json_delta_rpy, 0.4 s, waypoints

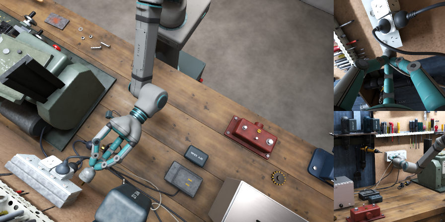R 212 -757 263, -9 -99 7, 76 -12 -64, 1, tips 0 -12 180, 5 7 180, -10 3 179. Camera 394 -645 867, -14 23 -96, 85 53 0

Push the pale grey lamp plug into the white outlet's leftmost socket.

{"arm": {"position": {"x": -21.0, "y": -12.4, "z": -10.8}, "rotation": {"roll": 1.7, "pitch": 7.3, "yaw": 0.4}, "grip": 0.00, "thumb": {"thumb_x": 0.0, "thumb_y": 16.1, "thumb_z": -9.6}, "index": {"index_x": -8.0, "index_y": -6.1, "index_z": -4.8}, "middle": {"middle_x": 13.8, "middle_y": -9.3, "middle_z": -9.5}}}
